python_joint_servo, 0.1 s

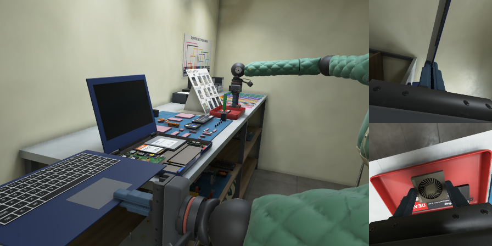R joints 95 77 -101 88 -89 84 11, 725 -704 73, 0 0 -100, -1 100 0, 63. L joints 62 97 -94 121 -58 -40 50, 654 612 89, 100 0 0, 0 0 100, 3. Torso joints 603. Base. Camera 392 999 343, 35 -91 -23, -93 -37 6
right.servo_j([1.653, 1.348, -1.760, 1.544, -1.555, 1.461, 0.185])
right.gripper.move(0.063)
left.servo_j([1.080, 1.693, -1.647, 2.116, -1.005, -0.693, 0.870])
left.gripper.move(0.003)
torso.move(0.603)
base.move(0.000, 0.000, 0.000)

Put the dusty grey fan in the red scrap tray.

right.servo_j([1.632, 1.344, -1.764, 1.540, -1.558, 1.436, 0.185])
right.gripper.move(0.053)
left.servo_j([1.080, 1.691, -1.650, 2.115, -1.017, -0.703, 0.879])
left.gripper.move(0.000)
